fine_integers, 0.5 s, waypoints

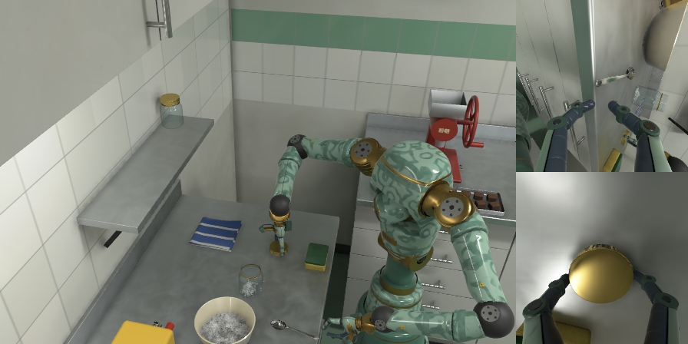R 302 -264 13, 0 0 -100, -33 -94 0, 61, tips 0 -37 96, 0 35 97. L 384 103 28, 51 -63 -59, 37 -46 81, 13, tips 0 12 96, 0 -12 97. Camera 991 763 1118, -43 -72 -55, -86 52 -1
30213,-26415,1344,-30952,5335,-38,6121,0,-3699,9646,0,3512,9693,38434,10303,2812,21046,7400,3761,1274,0,1156,9606,0,-1208,9701

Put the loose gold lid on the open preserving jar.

30201,-26413,1334,-30957,5333,-65,4062,0,-450,8899,0,-892,7986,37371,11534,7274,19211,6715,4203,1238,0,1134,9566,0,-1194,9705
